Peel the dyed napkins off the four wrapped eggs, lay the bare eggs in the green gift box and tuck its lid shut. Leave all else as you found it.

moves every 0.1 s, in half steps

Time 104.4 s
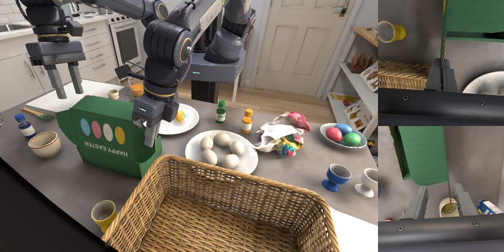C536 R421559365505598479464482409041e406499457 L475578338475596491536518592001e528493407

R427526517495498486494
R462546503497498491496
R492562491499500499495
R510568485
R513564485500500500494 L501498501500500500510
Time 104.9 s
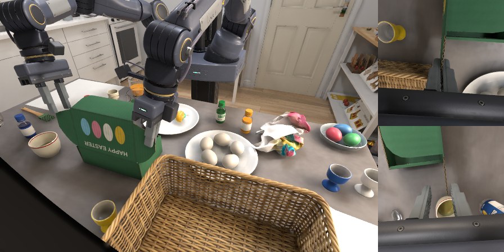C536 R409573366513596476464483408030e400508458 L475578338475596491536518592001e528493407

R507538493 L501498501500500500506
R503510500499500501494
hold
R501498501500500500494
hold
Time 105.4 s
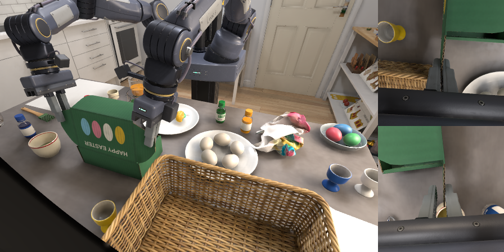C536 R410578364513596476464482408012e401511456 L475578338475596492536517592005e528493407

R501498501500500500496
hold
hold
hold
R501500501497524491500 L501500507503474509500
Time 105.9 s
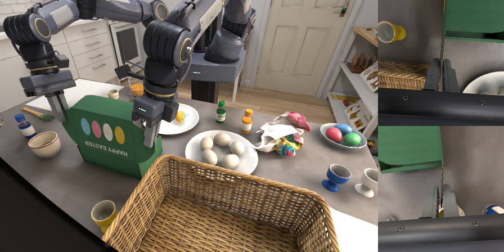C536 R410577364513596476464482408006e401511456 L475578338475596492536517592005e528493407

R501500501495548483500 L502500514507450516500
R504500507492556480500e474496528 L501500518508442517500
R507500510492556480500e474492531 L500500520507440519500
R510500513492556480500e478482532 L500500520505440520500
R515500513491558481500e485470531 L498500521504440521500
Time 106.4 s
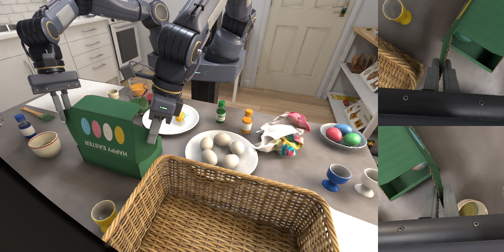C536 R410578365515592465426487434007e395508464 L475578342467593483488514598005e530484411

R518498513488558484497e495462524 L497500520501442521500
R520498512486558486500 L494498520500440520500
R520498509488558487500 L491496520498440518500
R522498506489558488500 L488498520498440516500
R521498505492560491500 L490500518500438511500
